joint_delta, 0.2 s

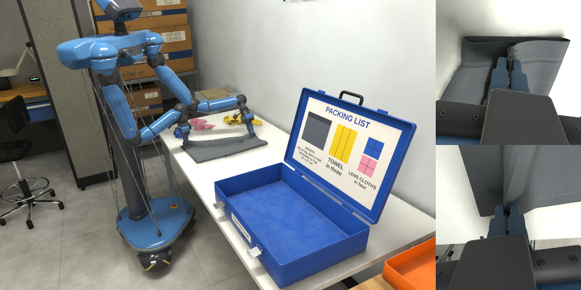R joints -55 3 111 5 -109 10, 284 106 59, -2 12 -99, 73 -68 -10, 7. L joints 22 27 72 21 -84 26, 641 361 49, 37 -23 -90, 66 -61 43, 7. Torso joints 681. Base. Camera 1188 -1400 850, -37 82 -43, 92 38 -7

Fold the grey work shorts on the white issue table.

R497512459519510489501 L522478501547542481501 B500500500
